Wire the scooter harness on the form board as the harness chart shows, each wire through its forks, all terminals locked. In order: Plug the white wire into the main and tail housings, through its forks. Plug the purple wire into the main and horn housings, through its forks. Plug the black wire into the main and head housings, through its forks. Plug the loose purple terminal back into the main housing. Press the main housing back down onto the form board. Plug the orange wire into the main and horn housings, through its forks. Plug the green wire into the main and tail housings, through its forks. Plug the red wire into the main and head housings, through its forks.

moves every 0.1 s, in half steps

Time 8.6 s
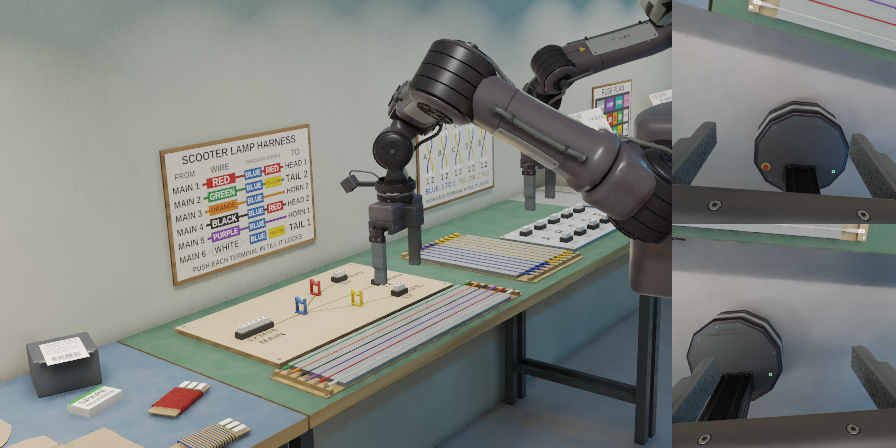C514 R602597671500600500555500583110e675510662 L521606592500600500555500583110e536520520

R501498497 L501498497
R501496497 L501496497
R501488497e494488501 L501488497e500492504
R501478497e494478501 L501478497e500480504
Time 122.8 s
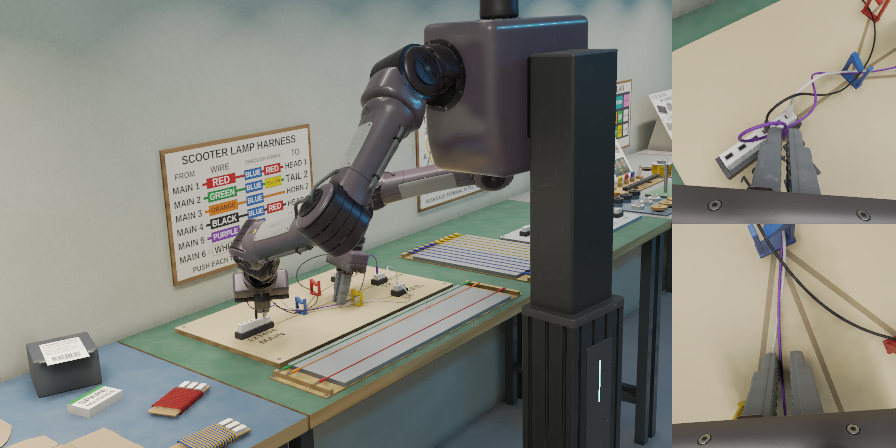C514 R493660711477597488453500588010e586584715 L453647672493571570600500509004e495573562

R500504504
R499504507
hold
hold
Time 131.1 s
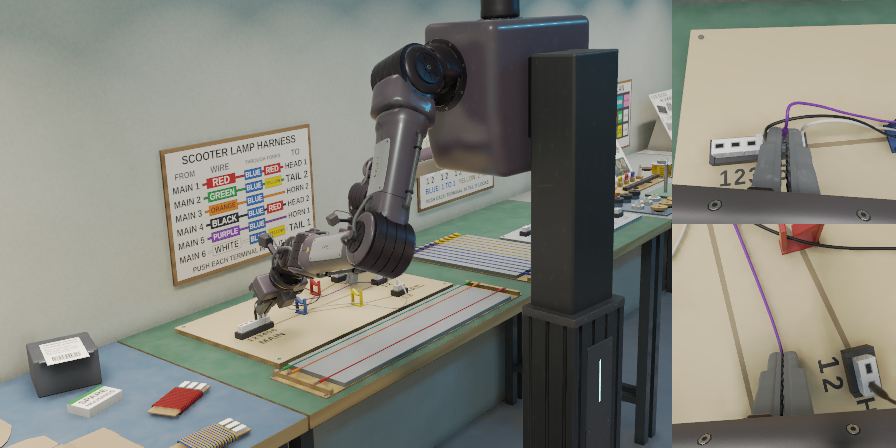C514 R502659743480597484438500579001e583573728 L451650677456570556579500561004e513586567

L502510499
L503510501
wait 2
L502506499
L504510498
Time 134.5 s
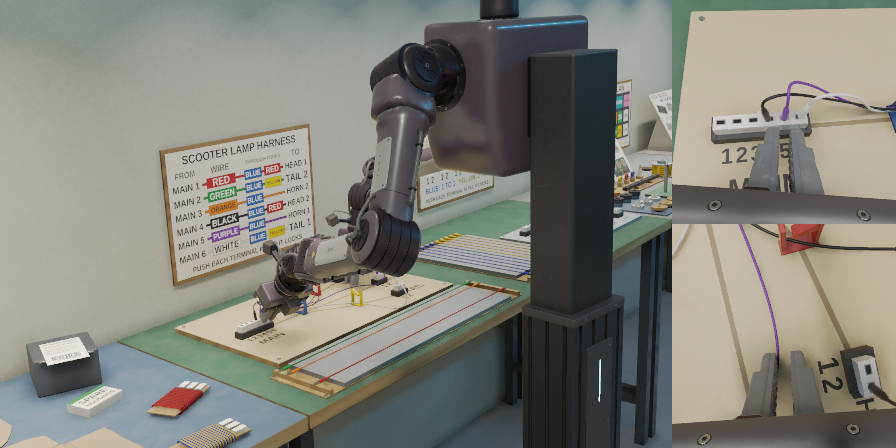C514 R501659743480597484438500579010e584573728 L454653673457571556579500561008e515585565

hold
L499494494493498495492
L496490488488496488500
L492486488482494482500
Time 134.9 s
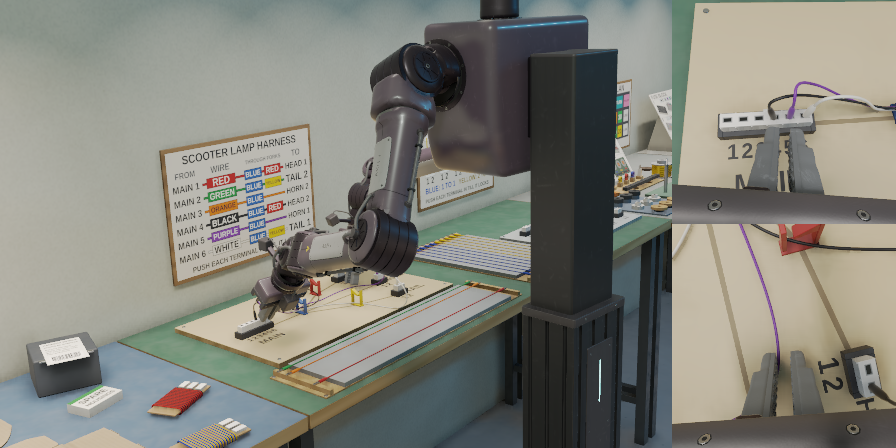C514 R501659743480597484438500579010e584573728 L453652671460577550578499563008e514585565

L490484485476492478500
L487486487473492478500
L487490491472492476500
R504498500 L487494497474492475500e479538597
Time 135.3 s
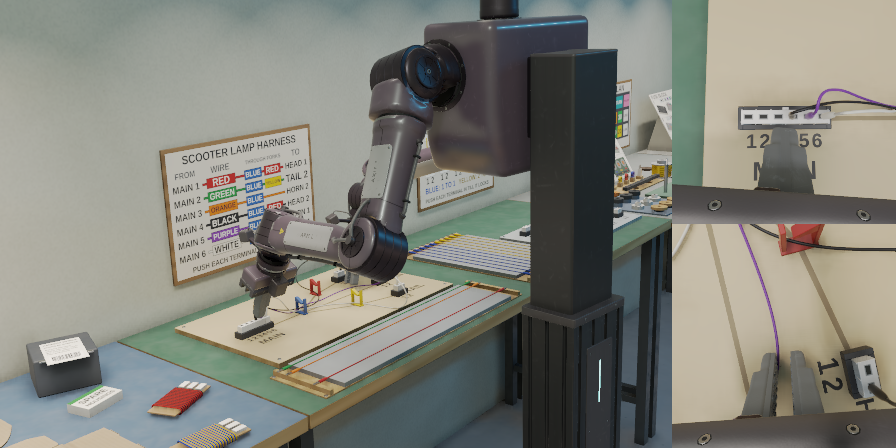C514 R501659743479597484438500579010e584573728 L450649669472591532574499568000e510590575

L487498502474492475500
L486500503472492476500
L487500506473492478500e491522648
L491504509477492480500e498510635
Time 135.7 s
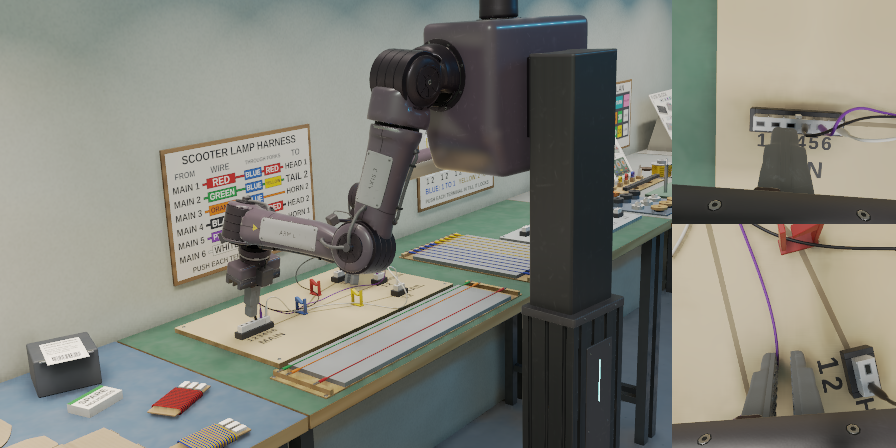C514 R501659743480597484438500579010e584573728 L446650670487598513569500572000e507596602

R504498498 L496510511482494482500e494498604
L499514507490498489500e488494548
L502518504e487496500
L502518499e485496483
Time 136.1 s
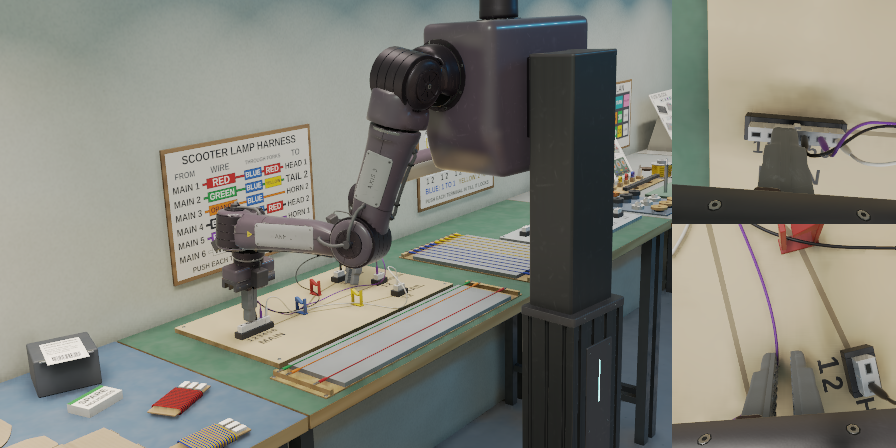C514 R502659743479597484438500579010e584574728 L445653671493600506568500573000e506596614

L502514499e488496484
L502510499e489496487
L502516499
L504520498
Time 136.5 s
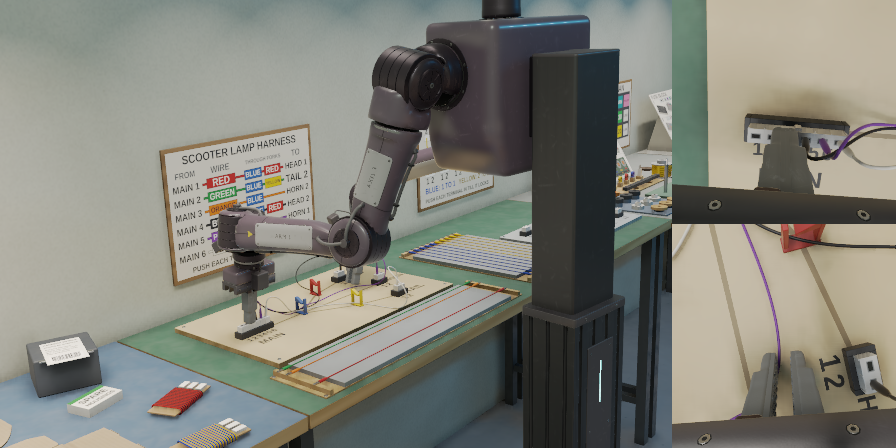C514 R502659743479597484438499579010e584573728 L445654671493600506568500574000e505595611

L504526498499500498500
L504528498
L504530498
hold
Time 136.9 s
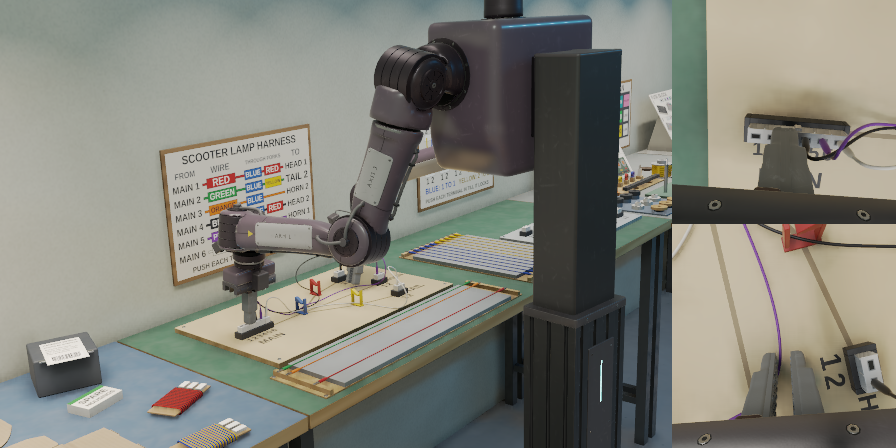C514 R502659743479597484438499579010e583573727 L445654671493600506568501574000e504595611

L504532498
hold
hold
R496496500 L504528498
R496484500e500484500 L504516498e493482477
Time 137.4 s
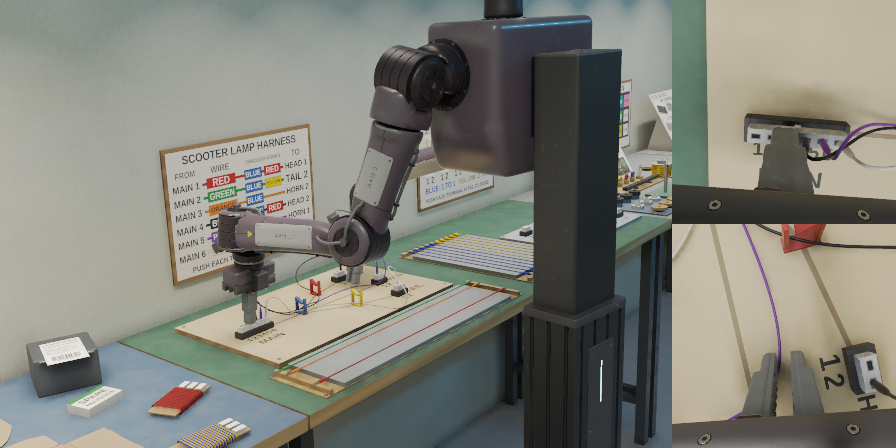C514 R502658743479597484438499579010e583573727 L445654671493600506568501574000e504595612

R497468499e500466500 L504496498e492464475
R499454498e501458502 L504474498e496456484
R505446497e503458501 L504450498e502458499
R508446498e498456501 L506444499e502458504
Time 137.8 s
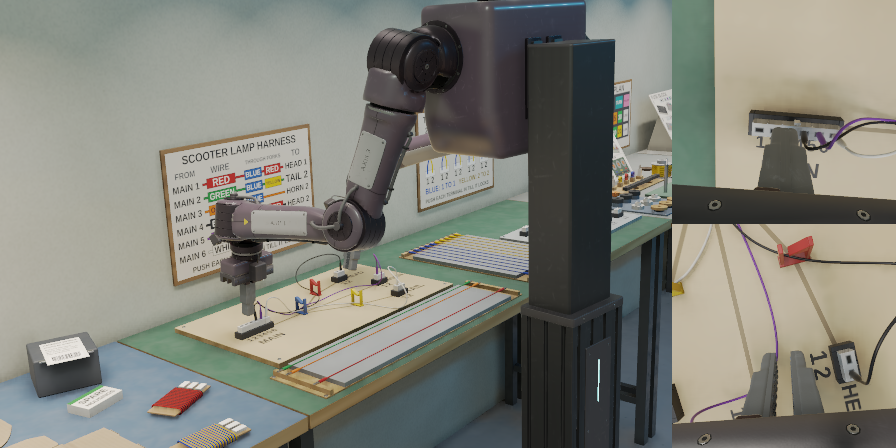C514 R501648743480597484438500579010e584565728 L445648671494600506568500573000e504587610

R507456496e493454499 L506452499e496456502
R504458498e491454500 L504456498e494456501
R501462497e490454498 L500462500e493456499
R502472499e489456496 L500472500e489456492
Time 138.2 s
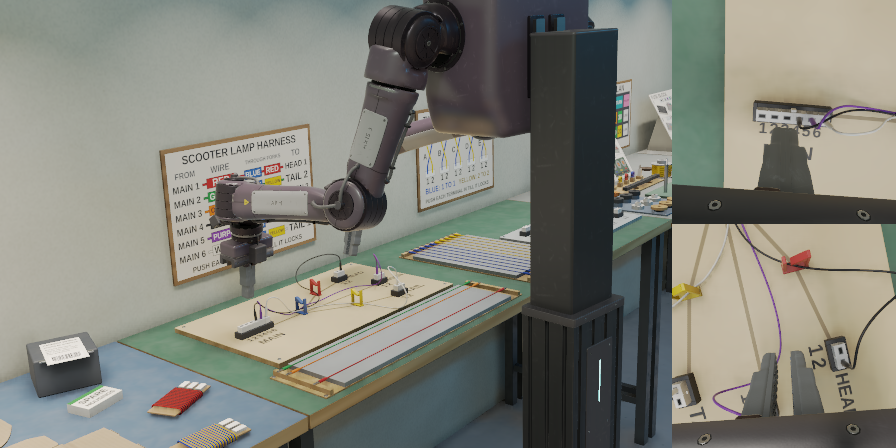C514 R501639743479597484438500579010e585556728 L445639671494600506568500573000e504578610

hold
R504498498
hold
hold
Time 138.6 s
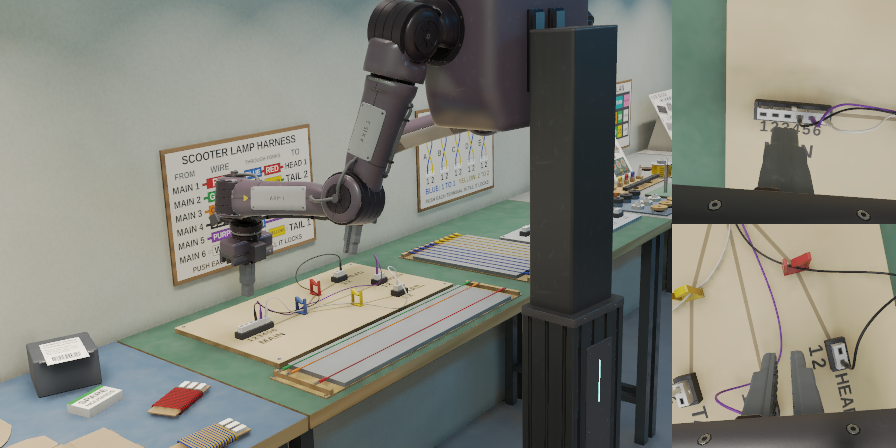C514 R501639743480597484438500579010e584554727 L445638671494600506568500573000e504575608

hold
L507500496506502508510
L514502493513504513508
L523506488520506517500
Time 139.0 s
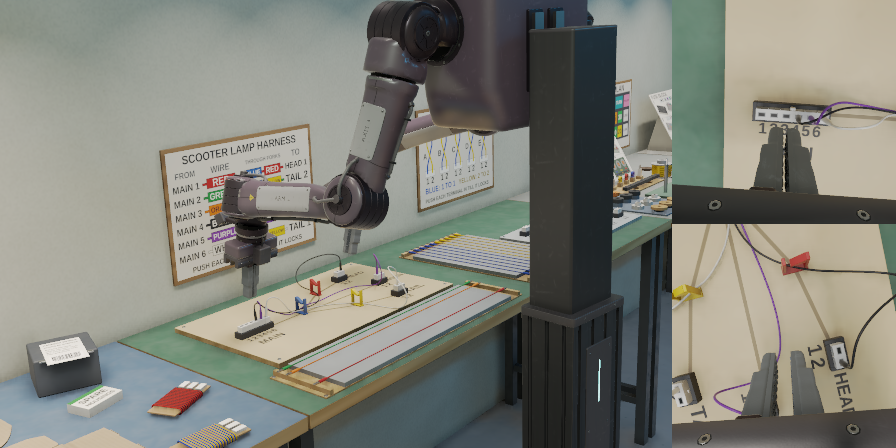C514 R501639743480597484438500579010e584554728 L447639670487598513569500572009e505575601

L526508489524508522500
L527510491528510524500
L524510495528510524500
L520512499528508524500
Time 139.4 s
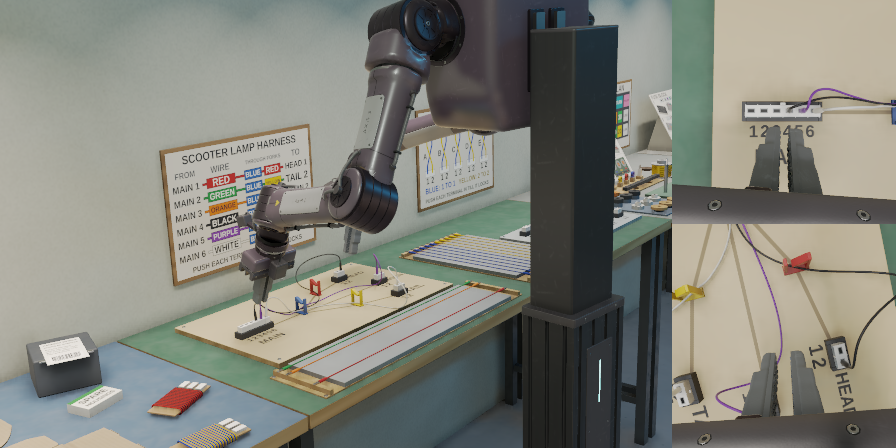C514 R502639743480597484438500579010e584553727 L452642669472591532574498567006e507570577

L518514505528508524500
L515518508528508524500
L510520511526508525500
L507516510522508522500
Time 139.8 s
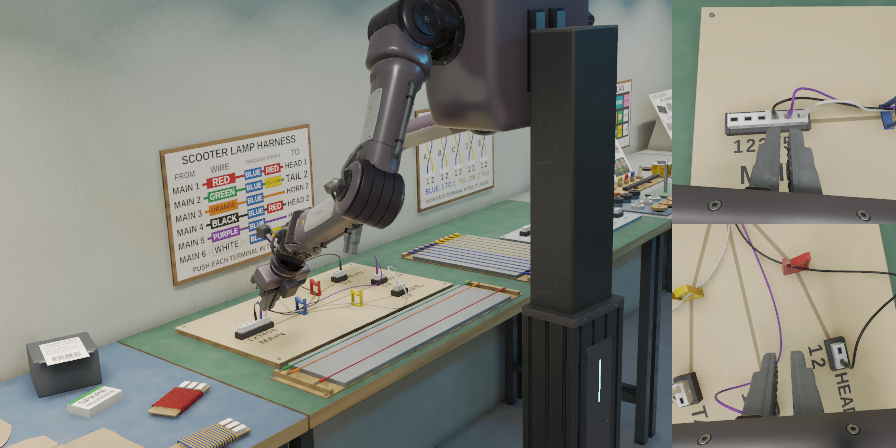C514 R501639743480597484438500579010e584553728 L454645670462578549578499563006e510565568

L506512508518506518500
L504506503510502511500
L503500501
hold
hold
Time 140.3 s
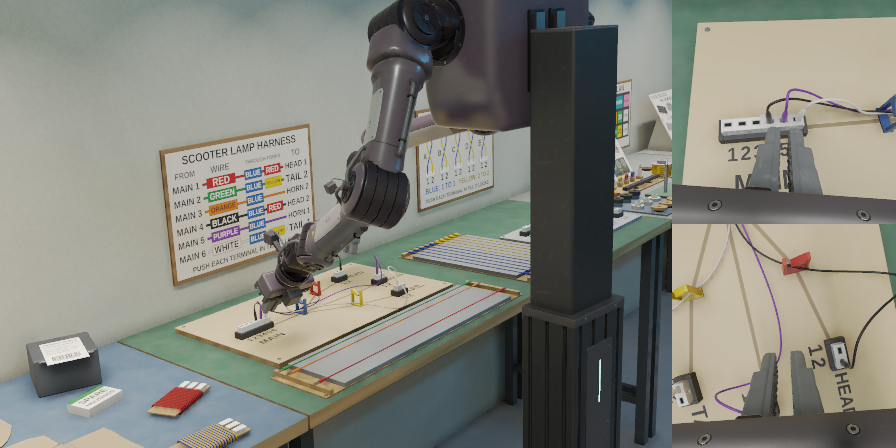C514 R501639743480597484438500579010e584553728 L455647672457570556580500561006e512566567

L498502505
L493504513
L490502516
L490502516
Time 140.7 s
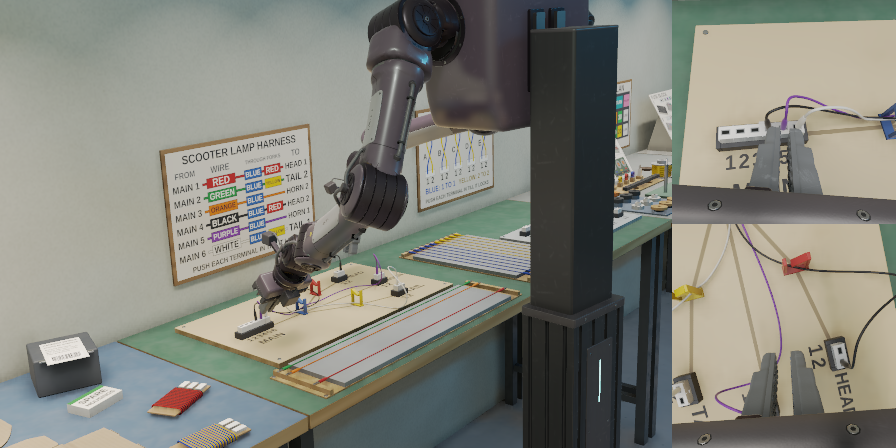C514 R501639743479597484438500579010e584553728 L453648673457570556579500561006e511567570

L493500513
L496498509
L498498505
hold
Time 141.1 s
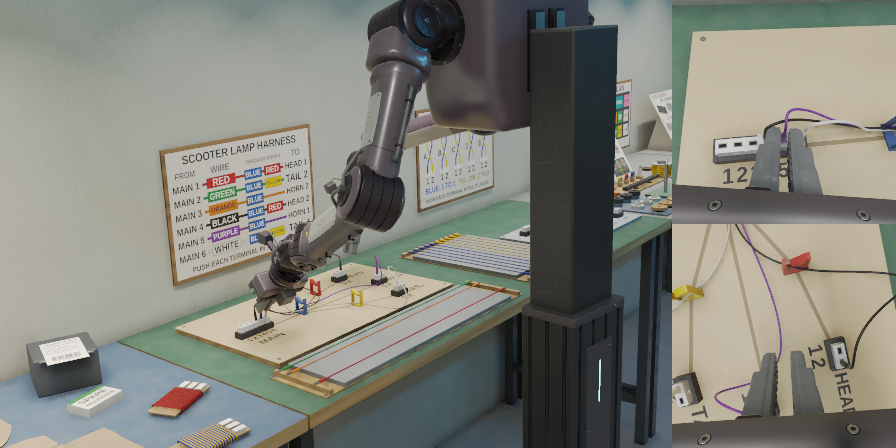C514 R501639743479597484438500579010e584553728 L451648676457571556579500561006e510568572

L501498502
L500498500500500500494
hold
L502498499
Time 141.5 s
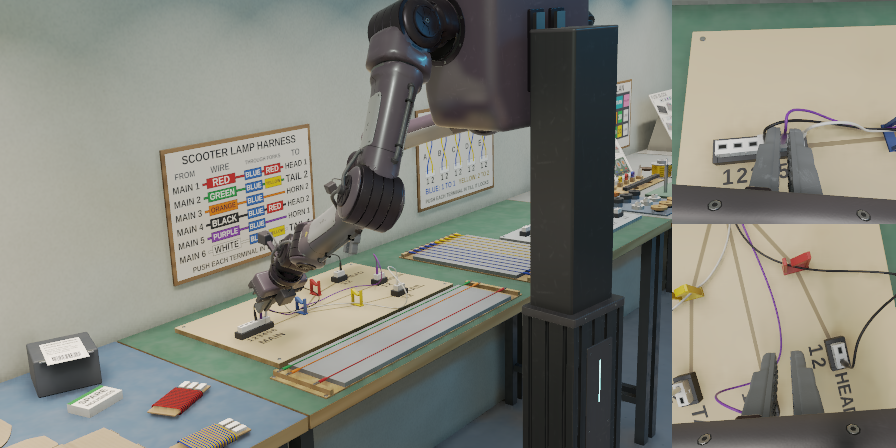C514 R502639743480597484438500579010e584553728 L451648676457571556579500561006e510568572

hold
hold
hold
hold
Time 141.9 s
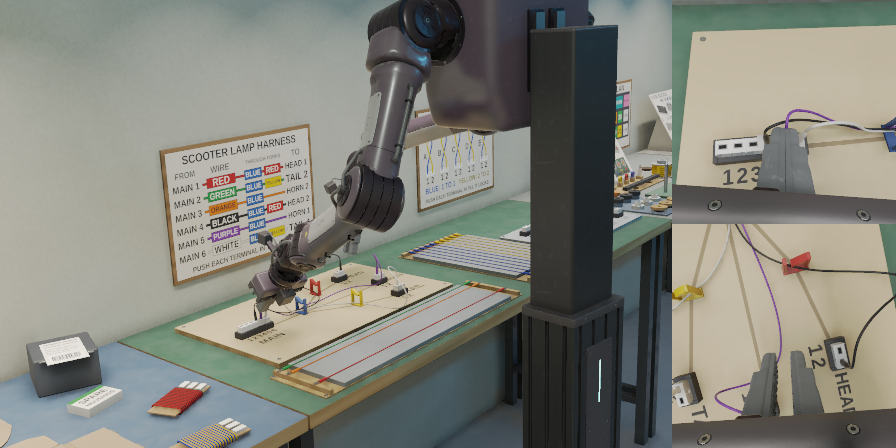C514 R501639743480597484438500579010e584553728 L451648676457571556579500561000e510568572

hold
L503496501
hold
L503494501
hold
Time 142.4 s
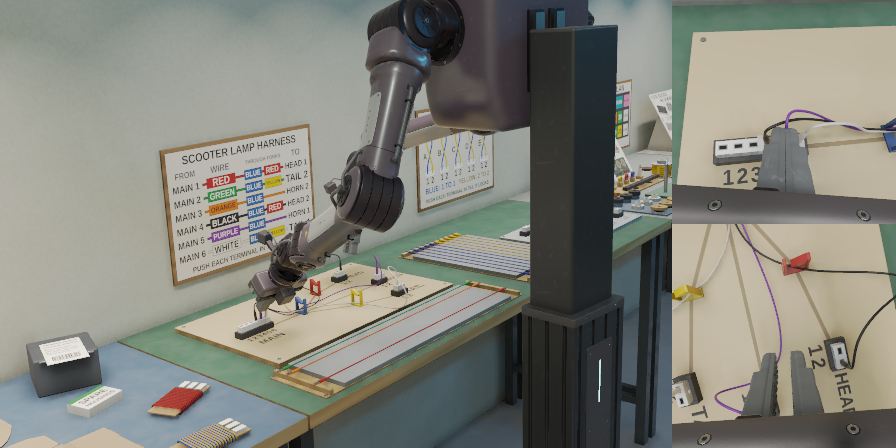C514 R501639743480597484438500579010e584553728 L451648676457571556579500561000e510568572

hold
hold
hold
L504494500
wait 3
L502498499
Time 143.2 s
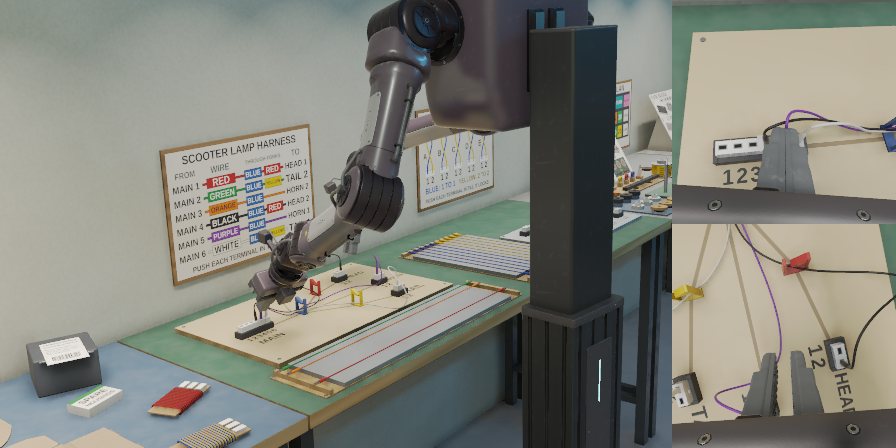C514 R501639743480597484438500579010e584553728 L451648676457571556579500561000e510568572

L502500499500500500510
L504498500500500500508
L504498500
hold
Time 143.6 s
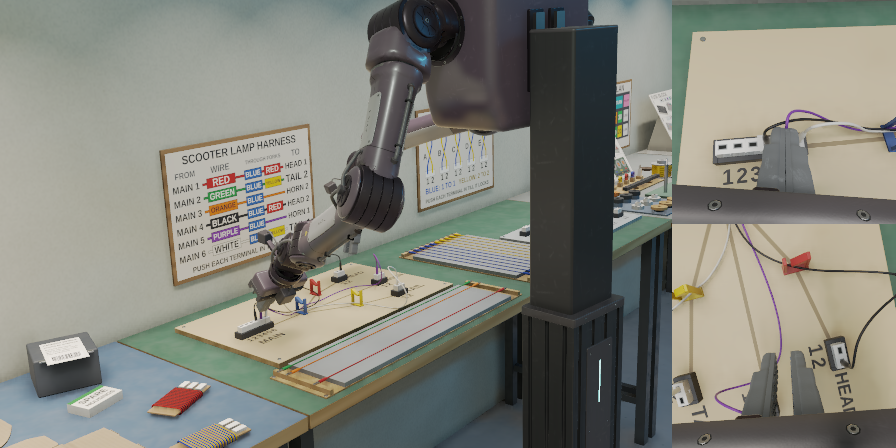C514 R501639743480597484438500579010e584553728 L451648676457571556579500561006e510568572

hold
hold
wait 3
R504498498500500500504 L504498496
L507498492
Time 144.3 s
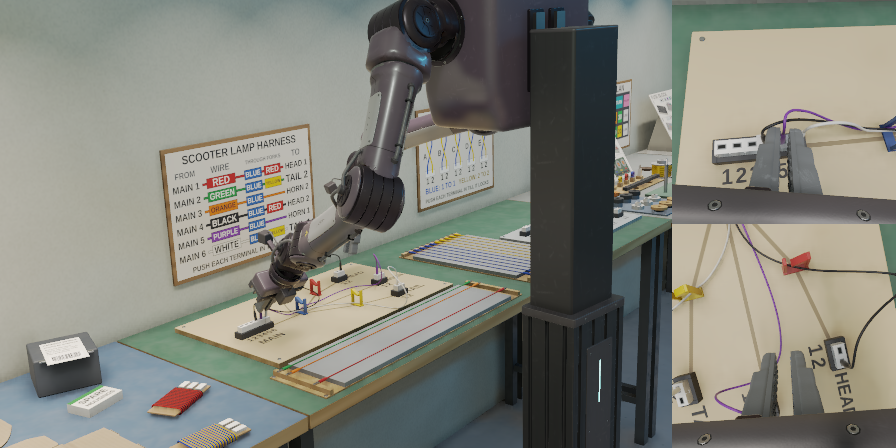C514 R501639743480597484438500579010e584553728 L452648676457571556579500561006e510568572

L510498488
L513498485
L513496485
R503498501 L513496485
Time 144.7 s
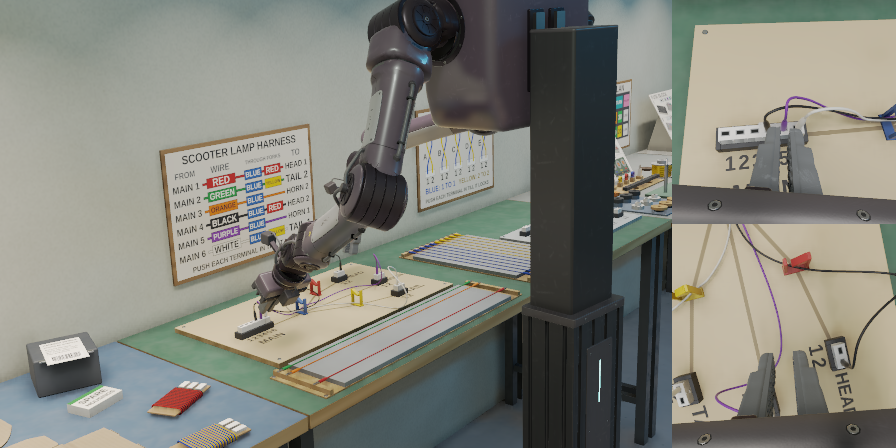C514 R501639743480597484438500579014e584553727 L453648674457571556579500561006e511567569

L511496486493504504500
L508492485484508508509
L508490480477512512500
R505496497501500502500 L510488475473514513500
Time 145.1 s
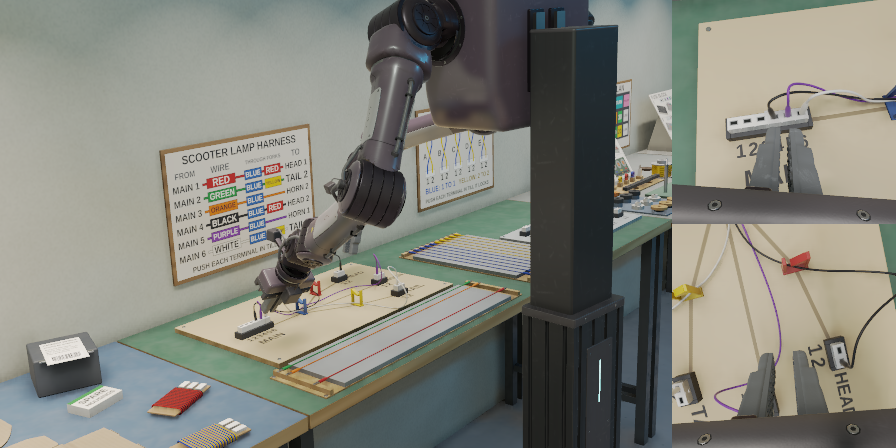C514 R501639743480597484438500579014e584553728 L455647670456574551582511556006e510565567

R520482495505500506500 L510486475471514514500
R537468493512498512500 L511486477473514513500e474484493
R554460491517498516500 L512486479475514512500
R564460490521496516500 L511486477475514512500
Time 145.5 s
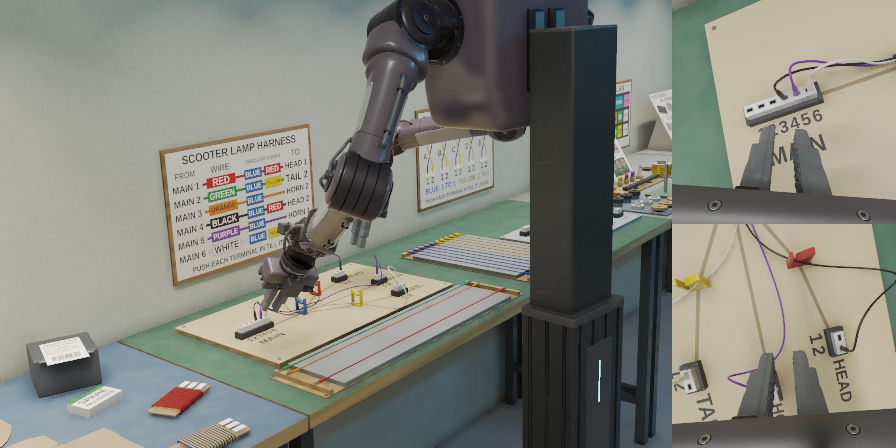C514 R508633742472596492438488578014e600559729 L457644664454579540586529542015e505561564

R574464488526494516500 L509488478475512512500
R585474487529492514500 L508488476473514513500
R596486486534492510500 L510486475471516514500
R599498484536492505500 L511486472470516515500
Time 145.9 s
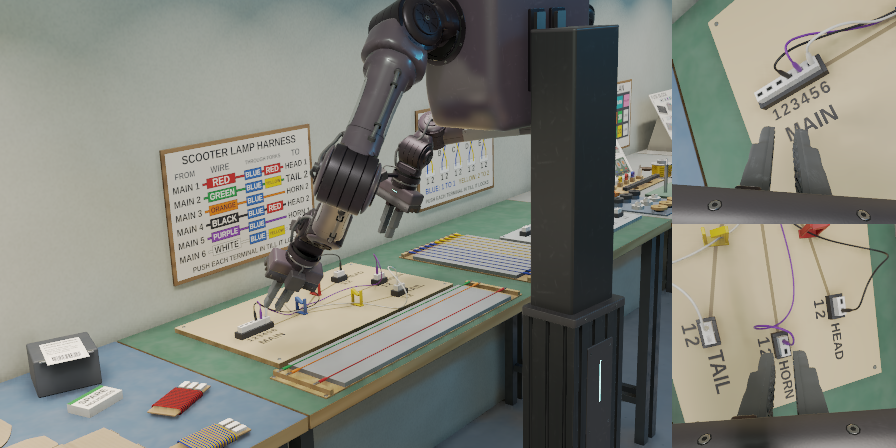C514 R523627740464593509437468571014e629559729 L458642660450581530586543527015e500558563

R601510483536494500500 L511488472471514514500
R598522482536496496500 L509490473470514512500
R596530481533498490500 L509492473470514511500
R593536481530502485500 L509492473471514510500
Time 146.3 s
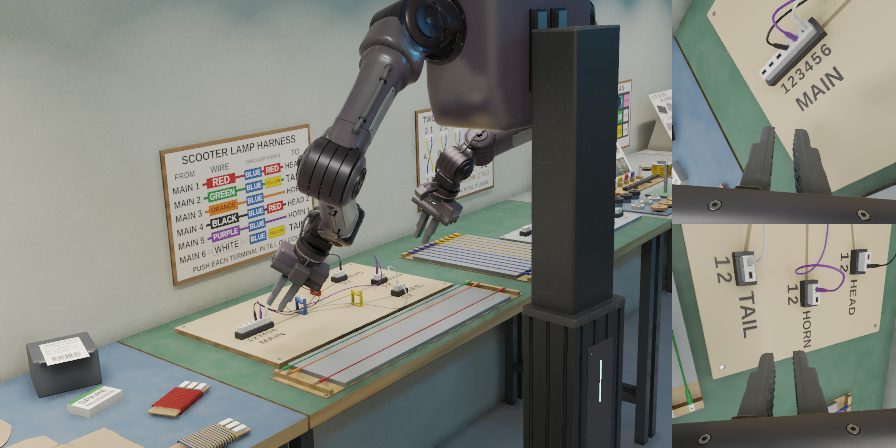C514 R547631735465587534432451556014e649550729 L461639653444581516582556503015e494555565

R587540481528506479500 L510494471470514508500
R577542484523510475500 L510498466468514507500
R566542485519512471500 L510500466467514505500
R555538488515512468500 L512502465466514504500
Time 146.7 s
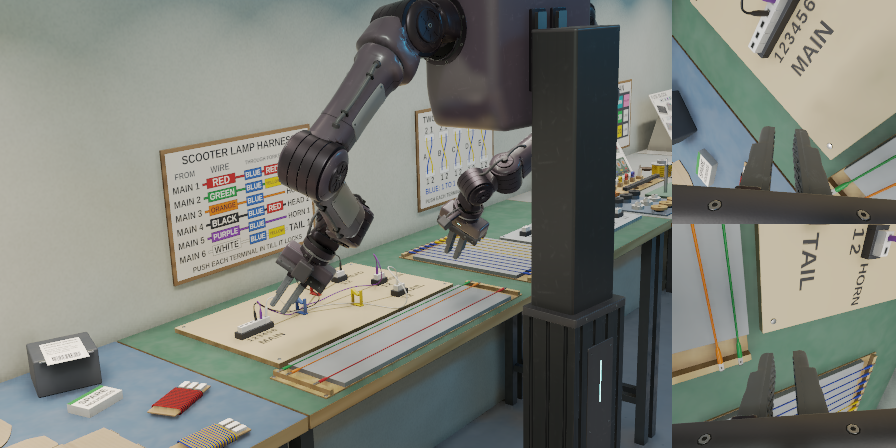C514 R563640732481585549427454551014e646550731 L463638647441580505579559483015e487553568

R543534492513514467500 L512504465466514504500
R533530495507514465500 L513506462467514501500
R528524497505514466500 L513510462467512496500
R524520499503514465500 L514514462466510495500
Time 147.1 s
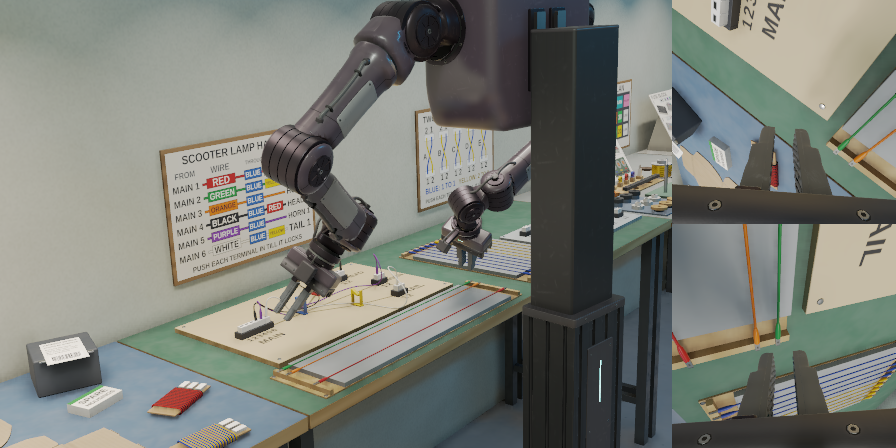C514 R573648731512582556423472557014e639558727 L465640638440579489575551458015e482551572

R519516502501514466500 L516516461465508493500
R517516503501514466500 L516520461466506490500
R513514505499514467500 L516524461465506488500
R511510504499512471500 L514524462465506488500
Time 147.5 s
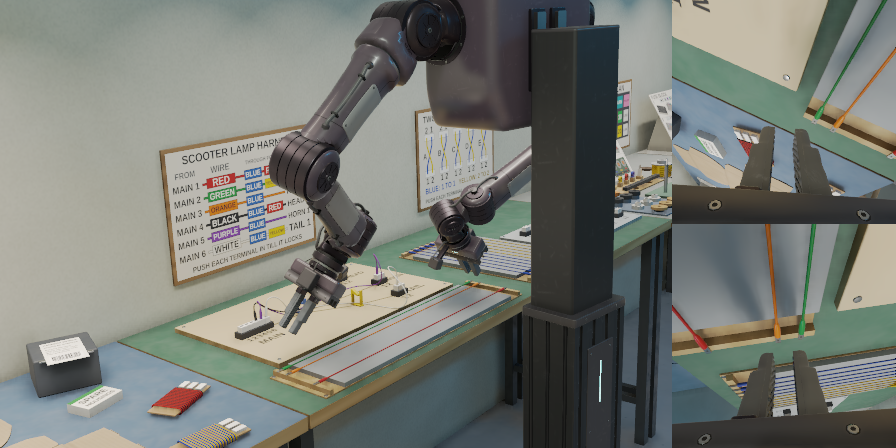C514 R576651731538575554424492565014e632566719 L468645630445578471575532442015e485554573

R508506503500508478500 L514524462467506487500
R505504502499504489500 L514524462467504487500
L514524462468504489500
L513518469473504491500
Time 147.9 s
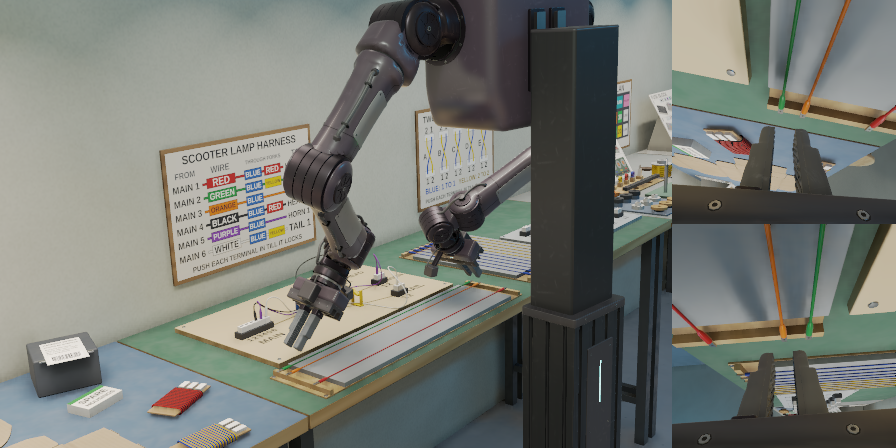C514 R577653732548571552426500568014e628569716 L471651621450573454574509434015e490559574

L511514477480504492500
L505506488489502496500
L503500496497500499500
hold
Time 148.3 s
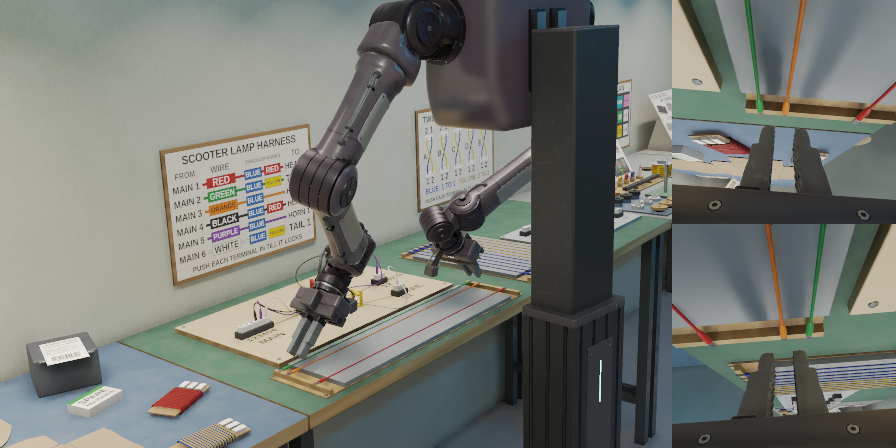C514 R577653732548571552426500568014e628569716 L472652618452570448573500432015e491561576

R502498499
R502502499 L502502499
R502516499 L502516499
R500528500502500499500 L502528499
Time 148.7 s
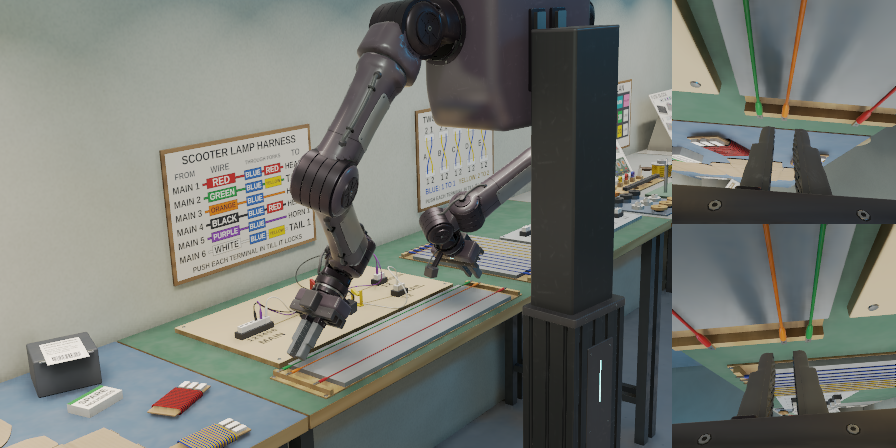C514 R577654732548571552426500568014e627569716 L472654618452571448574500432015e492562576

R502528499 L502528499
R500524500 L500524500
R502516499 L500516500
R501508497 L502508499
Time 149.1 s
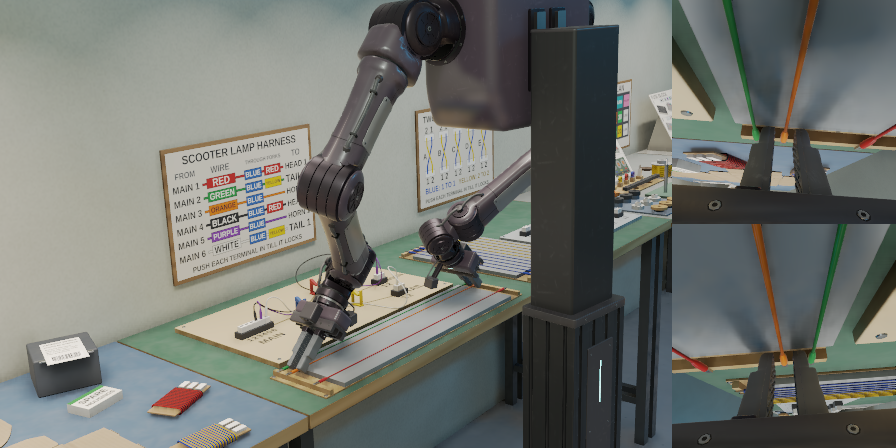C514 R577659732548570552426500568014e625571714 L472660618452570448574500432015e494564578

R502504499
hold
hold
R502498499500502500485 L502498499500500500485
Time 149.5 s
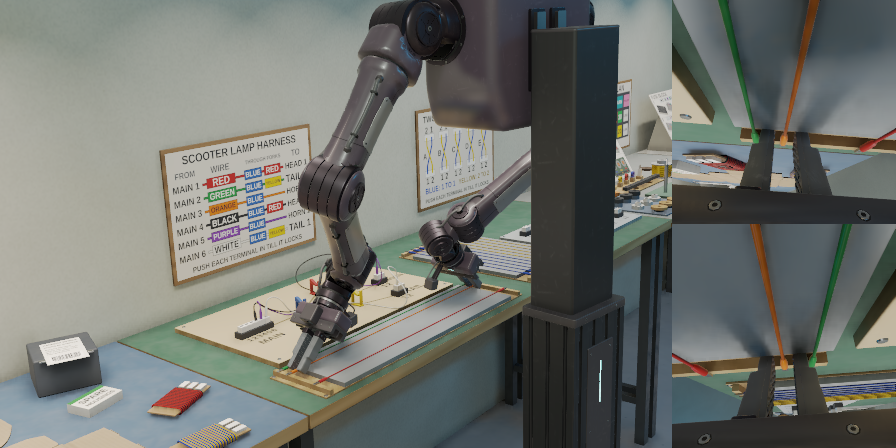C514 R577660732548570552426500568014e624571714 L472660618452571448574500432015e494564578

hold
hold
hold
hold
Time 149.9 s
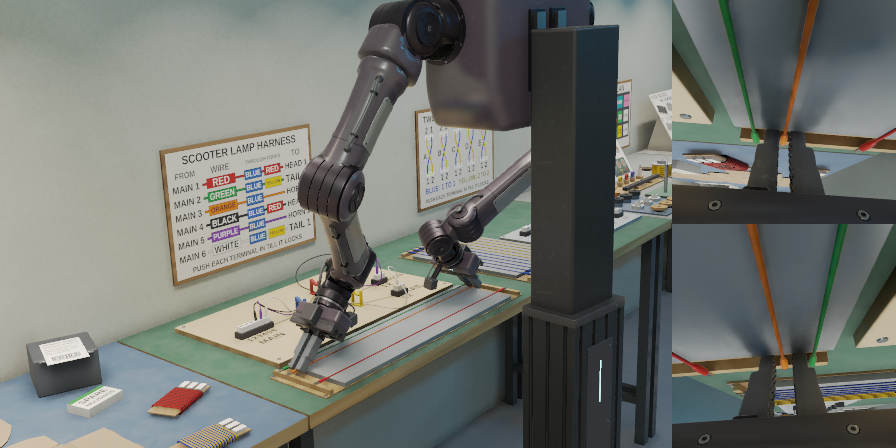C514 R577660732549570552427500568006e624571713 L472660618452571448574500432005e494564578

hold
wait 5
R500500500
hold
hold
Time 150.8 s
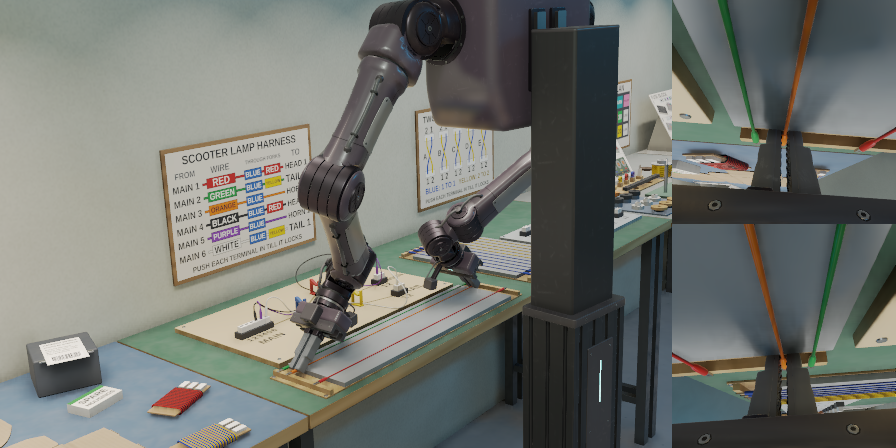C514 R577660732549570552427500568004e624571713 L472660618452571448574500432004e494564578

R502498499
R502486499 L503486501
R502472499499500503500 L503470501
R496460502502502508500 L501460506508498503500
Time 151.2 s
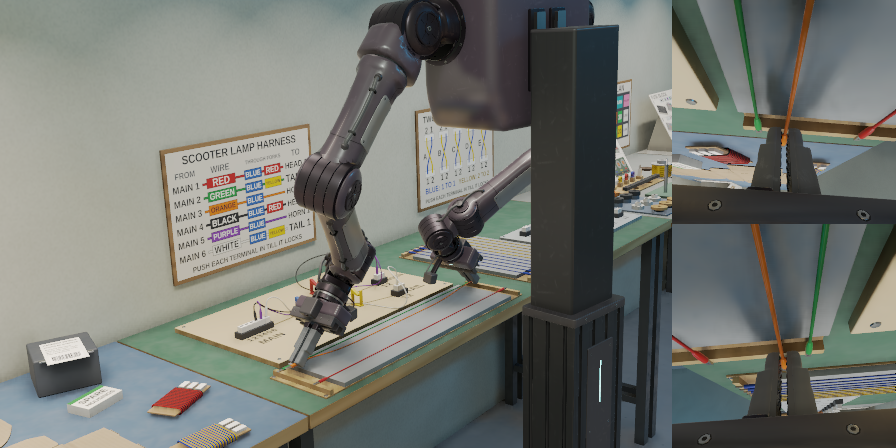C514 R576656732547571552427499568004e626570715 L472656619452571449574501432004e493563577

R494456505505506515500 L499456512516494505500
R490460512507510523500 L495460516522490509500
R488466517508512530500 L489466519528490511500
R488472517509514531500 L488470521530490512500
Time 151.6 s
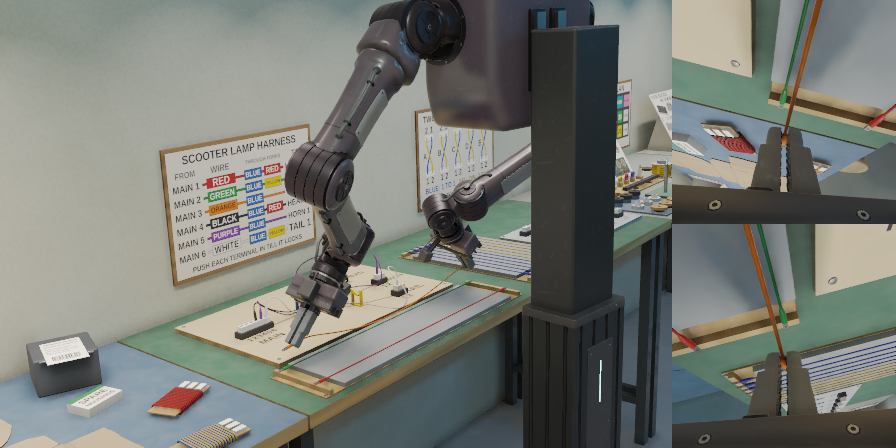C514 R574648735538576552434482573004e632566719 L470648623450577459577518439004e490558572

R488474517509514531500 L490474521530488512500
R487476518510512533500 L490476521530488512500
R487476518510512533500 L488476521530488512500
R488478517509514531500 L491478522530488512500
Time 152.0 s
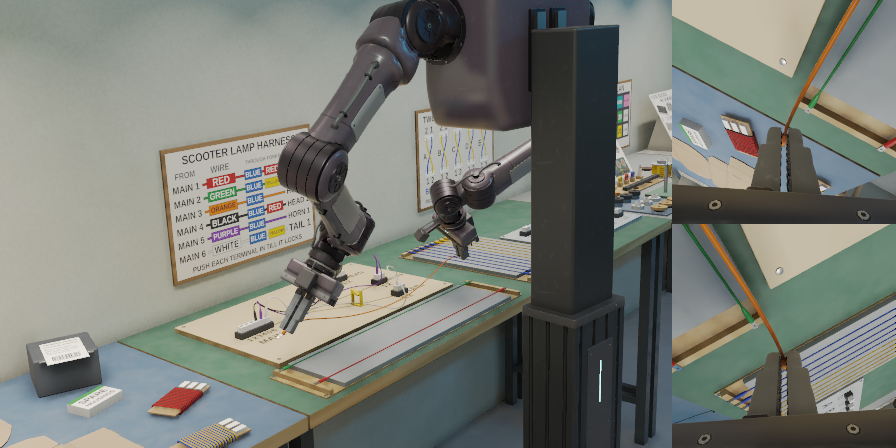C514 R571643739525580554447464577004e637562723 L467643627447580471580535451004e488553568

R487478518509514531500 L491478522530490512500
R487478518510512533500 L488478521530490512500
R485478519508512534500 L488478521531488509500e504496491
R485480519507514532500 L489480523531488509500e512502488
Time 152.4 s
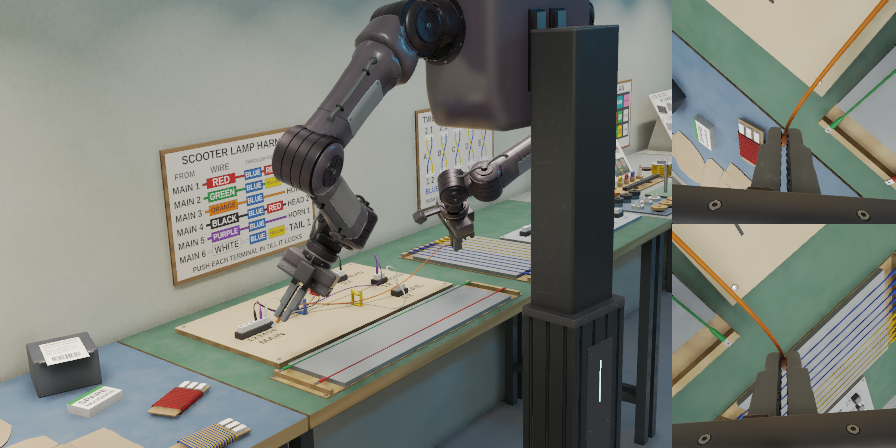C514 R567638743509581558469447579004e641558726 L465638633443581487580552471004e486550566

R487480520506514530500 L490480525531488509500e508500489
R486480521504514531500 L486482525530486507500e510500488
R483482520504516534500 L487484527531486505500
R483484520503516532500 L487486529533486504500
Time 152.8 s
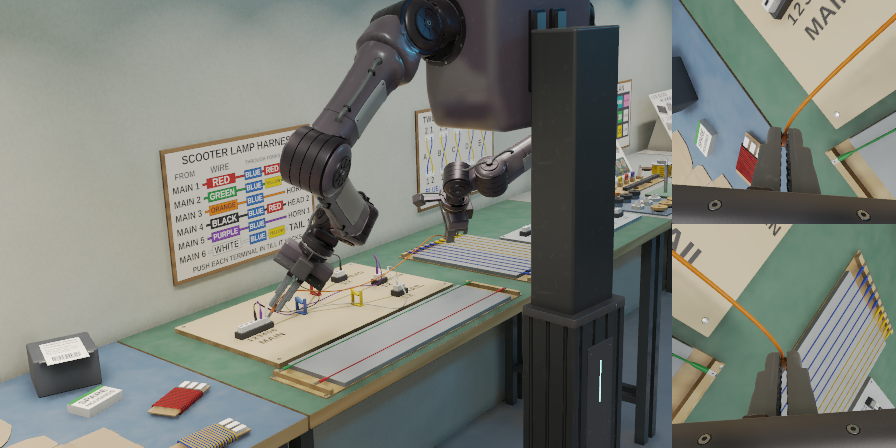C514 R563634748496580560493439579004e645556726 L461634639440580500579560494004e489551564

R482484522502514530500 L487486527533484504500
R482486522500514531500e521510470 L487490529532484502500
R480488523498514532500 L486492529533486499500
R480490523497514530500 L487494531531486496500
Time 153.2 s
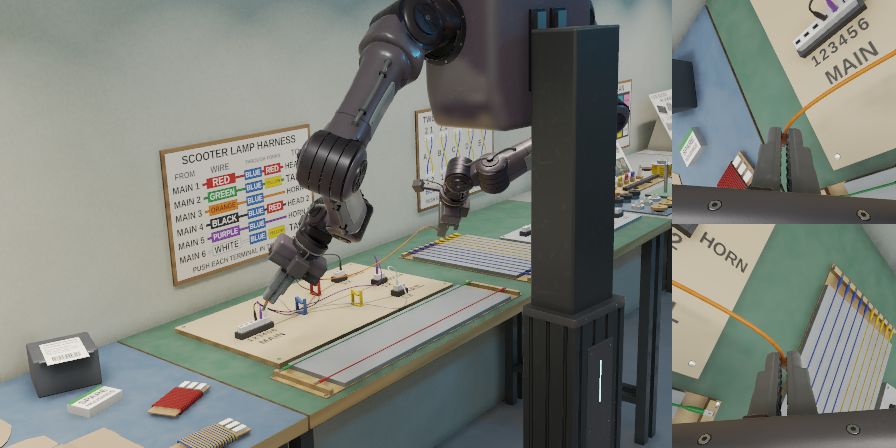C514 R559631753484578561516441579004e650558720 L458633645439578512579559518004e495552560

R480490523495514531500 L487494531530484494500
R480492523493514530500 L487496531532484493500
R480494523492514529500 L487500531531484491500
R478496524489514528500 L487502531530486489500
